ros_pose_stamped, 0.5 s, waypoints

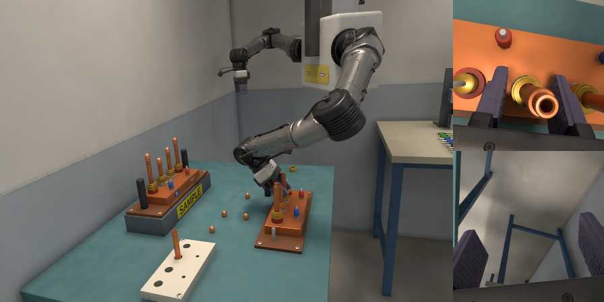R 309 -398 323, 0 0 -100, 0 -100 0, 94. L 354 315 77, -56 33 -76, 51 86 1, 41. Base. Camera 675 1198 519, -16 -94 -30, -98 19 -8
right_pose: {position: {x: 0.3090, y: -0.3982, z: 0.3226}, orientation: {x: -1.000, y: 0.000, z: 0.000, w: 0.000}}
right_gripper: {position: 0.0940}
left_pose: {position: {x: 0.3536, y: 0.3149, z: 0.0766}, orientation: {x: -0.245, y: -0.906, z: -0.093, w: 0.331}}
left_gripper: {position: 0.0410}
base: {forward: 0.0000, left: 0.0000, turn_left: 0.000}

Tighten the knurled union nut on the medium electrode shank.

right_pose: {position: {x: 0.3083, y: -0.3986, z: 0.3228}, orientation: {x: -1.000, y: 0.000, z: 0.000, w: 0.000}}
left_pose: {position: {x: 0.3533, y: 0.3146, z: 0.0757}, orientation: {x: -0.437, y: -0.831, z: -0.160, w: 0.304}}
left_gripper: {position: 0.0210}
base: {forward: 0.0002, left: 0.0000, turn_left: 0.000}
